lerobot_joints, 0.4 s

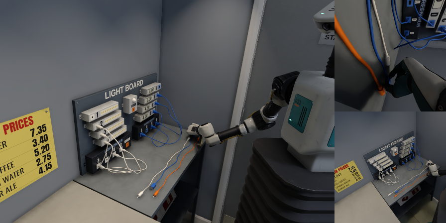R joints -20 41 79 -28 -58 45, 251 -660 11, -37 -68 -63, 87 -50 4, 2, tips 14 34 124, 15 60 126, 7 44 69, -10 40 61, -21 40 55. Torso joints 457. Base. Camera 556 630 701, -8 -92 -38, -100 6 6
{"j1.pos": -20.3, "j2.pos": 41.3, "j3.pos": 78.9, "j4.pos": -27.5, "j5.pos": -57.6, "j6.pos": 45.1, "grip.pos": 2, "thumb_x.pos": 14.0, "thumb_y.pos": 34.4, "thumb_z.pos": 123.6, "index_x.pos": 15.5, "index_y.pos": 59.6, "index_z.pos": 125.7, "middle_x.pos": 6.6, "middle_y.pos": 43.7, "middle_z.pos": 68.8, "ring_x.pos": -9.6, "ring_y.pos": 40.2, "ring_z.pos": 60.9, "little_x.pos": -20.7, "little_y.pos": 39.8, "little_z.pos": 54.7, "t1.pos": 457.4, "forward.pos": 0.0, "left.pos": 0.0, "turn_left.pos": 0.0}

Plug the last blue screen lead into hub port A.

{"j1.pos": -21.9, "j2.pos": 43.1, "j3.pos": 81.7, "j4.pos": -25.1, "j5.pos": -59.4, "j6.pos": 44.8, "grip.pos": 0, "thumb_x.pos": 17.0, "thumb_y.pos": 51.4, "thumb_z.pos": 117.6, "index_x.pos": 19.4, "index_y.pos": 40.6, "index_z.pos": 118.1, "middle_x.pos": 6.6, "middle_y.pos": 43.8, "middle_z.pos": 64.1, "ring_x.pos": -9.6, "ring_y.pos": 40.2, "ring_z.pos": 57.9, "little_x.pos": -21.1, "little_y.pos": 40.5, "little_z.pos": 51.6, "t1.pos": 457.4, "forward.pos": 0.0, "left.pos": 0.0, "turn_left.pos": 0.0}
